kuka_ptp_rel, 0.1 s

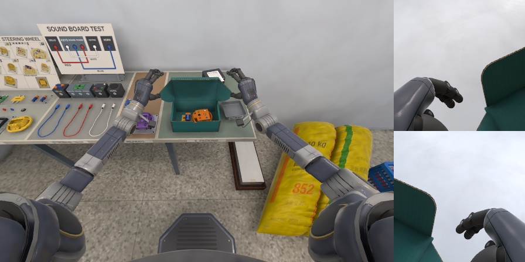R joints 53 52 -90 73 43 30 10, 671 -153 216, 84 46 -30, 27 14 95, 79, tips 18 0 125, 24 94 126, 6 95 125, -10 40 66, -21 39 59. L joints 55 44 -81 76 26 25 19, 664 165 217, 85 -42 -30, -27 13 -95, 79, tips 19 0 125, 24 -94 125, 7 -94 125, -10 -40 66, -21 -39 60. Torso joints 580. Base. Head 0 54. Camera 106 0 631, 59 0 -81, 0 -100 0

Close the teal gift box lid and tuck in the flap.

R: PTP_REL {A1 -0.38, A2 2.58, A3 -2.26, A4 -0.46, A5 -0.82, A6 1.16, A7 3.72}
R: GRIP(79.0)
L: PTP_REL {A1 -0.01, A2 3.10, A3 -2.90, A4 -0.60, A5 -0.42, A6 1.59, A7 3.55}
L: GRIP(79.2)
